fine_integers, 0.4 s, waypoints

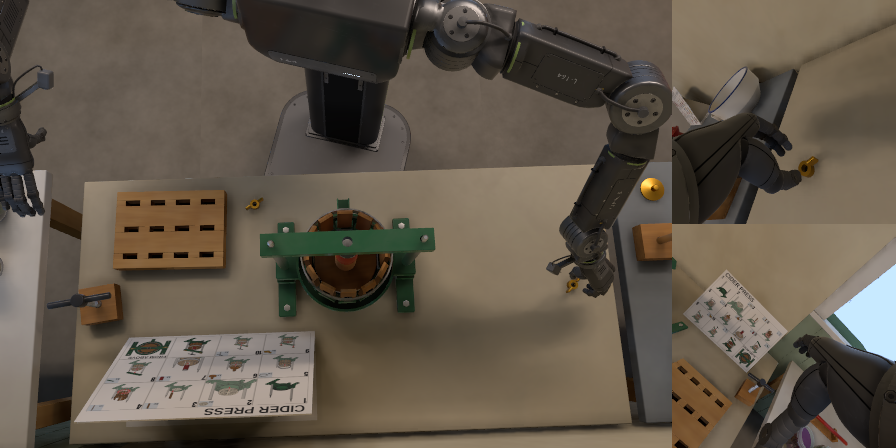R 432 -398 1141, 10 4 -99, 94 34 11, 81, tips 13 -31 89, 18 110 90, 3 111 91, -10 111 88, -26 106 69. L 330 632 779, 0 0 -100, -48 -88 0, 27, tips 13 -19 104, 20 -59 105, 5 -59 105, -9 -34 56, -18 -33 50. Base. Camera 591 137 2048, -20 -5 -98, -23 97 0
43192,-39841,114078,17712,25176,1327,8060,1319,-3090,8932,1776,11036,8963,297,11057,9110,-1027,11115,8755,-2603,10558,6928,32986,63161,77855,30431,-7756,70,2664,1269,-1948,10447,1951,-5851,10545,550,-5894,10543,-858,-3395,5582,-1833,-3266,5047,0,0,0

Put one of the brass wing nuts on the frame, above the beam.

43246,-39829,114061,17709,25170,1309,8060,1316,-3106,8920,1806,11000,9022,345,10996,9067,-1027,11103,8762,-2600,10575,6924,33101,63205,73330,30484,-7534,52,2688,1270,-1971,10439,1960,-5845,10532,548,-5938,10530,-861,-3398,5602,-1760,-3265,5026,4,21,1
